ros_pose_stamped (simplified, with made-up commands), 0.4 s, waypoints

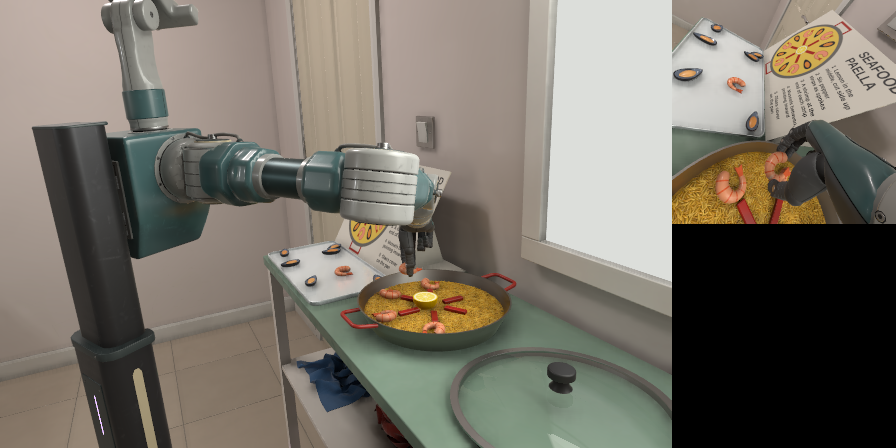R 430 -333 82, 0 1 -100, 85 53 0, 39, tips 15 17 125, 24 71 126, 6 72 125, -10 41 60, -22 40 54. Base. Camera -451 -848 475, 75 61 -27, 61 -79 -7
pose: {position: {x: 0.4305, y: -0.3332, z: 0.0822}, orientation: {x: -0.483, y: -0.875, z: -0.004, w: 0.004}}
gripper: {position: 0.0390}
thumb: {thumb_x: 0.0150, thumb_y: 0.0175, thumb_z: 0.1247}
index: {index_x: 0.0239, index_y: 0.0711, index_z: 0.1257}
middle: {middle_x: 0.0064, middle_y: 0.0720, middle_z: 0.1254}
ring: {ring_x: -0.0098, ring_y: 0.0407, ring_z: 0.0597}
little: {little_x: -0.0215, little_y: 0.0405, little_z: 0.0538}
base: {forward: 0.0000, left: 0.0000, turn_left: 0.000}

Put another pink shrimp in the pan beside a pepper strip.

pose: {position: {x: 0.4477, y: -0.4259, z: 0.0793}, orientation: {x: -0.562, y: -0.827, z: -0.002, w: 0.004}}
gripper: {position: 0.0242}
thumb: {thumb_x: 0.0158, thumb_y: 0.0246, thumb_z: 0.1241}
index: {index_x: 0.0232, index_y: 0.0667, index_z: 0.1249}
middle: {middle_x: 0.0064, middle_y: 0.0687, middle_z: 0.1245}
ring: {ring_x: -0.0099, ring_y: 0.0410, ring_z: 0.0596}
little: {little_x: -0.0211, little_y: 0.0404, little_z: 0.0537}
base: {forward: 0.0000, left: 0.0001, turn_left: 0.000}
